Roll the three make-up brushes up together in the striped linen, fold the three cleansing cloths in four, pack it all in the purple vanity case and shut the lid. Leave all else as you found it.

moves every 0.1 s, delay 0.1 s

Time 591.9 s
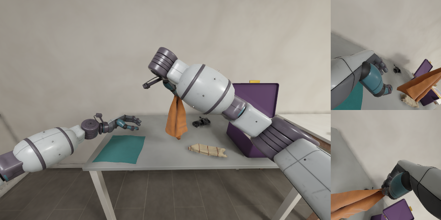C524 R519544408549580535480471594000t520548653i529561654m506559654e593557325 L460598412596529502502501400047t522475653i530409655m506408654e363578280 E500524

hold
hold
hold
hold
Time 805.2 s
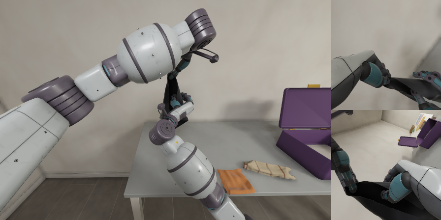C524 R521547403485476596599499515020t521538653i530578654m506578655e572631293 L513520405452581533484529406000t520450654i533437655m506438654e435527327 E500524

hold
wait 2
R502503500499499500500t500501500i500499500m500499500
R503506499
R505509499498499500500
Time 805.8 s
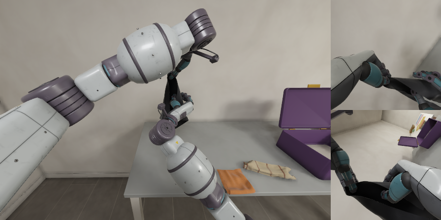C524 R521547403485476596599500515020t521538653i530578654m506578655e573631293 L513520405452581533484529406000t520450654i533437655m506438654e435527327 E500524

R506511499497499500500
R507512499497499500500e510504494
R507512498497499500500
R507511498497499499500
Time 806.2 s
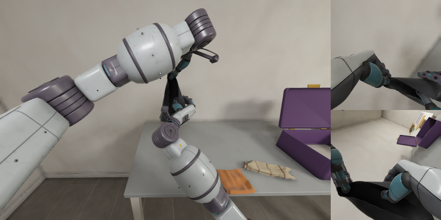C524 R524552402484480597599500517018t521539653i530577654m506577655e575633290 L513520405452581533484529406000t520450654i533437655m506438654e435527327 E500524

R507511499497499499500
R507511499497499500500
R508512498497499500500
R508512498498499500500e511503493
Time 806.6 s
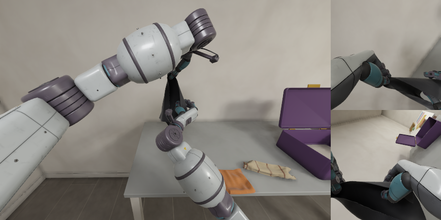C524 R527557402482484597598500518018t521539653i530577654m506577655e579635287 L513520405452581533484529406000t520450654i533437655m506438654e435527327 E500524

R508511498498499499500
R508510498497499499500
R508510498497499500500
R507510498498498500500
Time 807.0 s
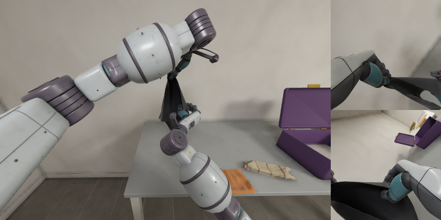C524 R530562401480488597598500520018t521539653i530577654m506577655e583636284 L513520405452581533484529406000t520450654i533437655m506438654e435527327 E500524

R506509498498499499500
R505506498498499499500
R504504499
R502503500
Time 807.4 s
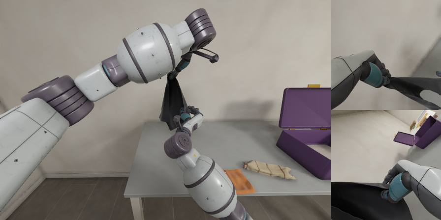C524 R532565400478491597598500522018t521539653i530577654m506577655e586638281 L513520405452581533484529406000t520450654i533437655m506438654e435527327 E500524

hold
R500500500
hold
hold
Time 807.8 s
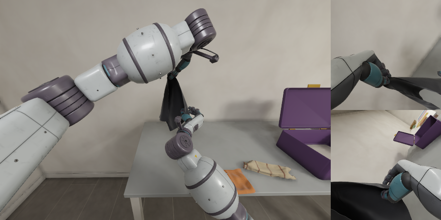C524 R533566400478491597598500522018t521539653i530577654m506577655e587638281 L513520405452581533484529406000t520450654i533437655m506438654e435527327 E500524

hold
hold
R500500498
R500501495e503500499
R500501492e504501497
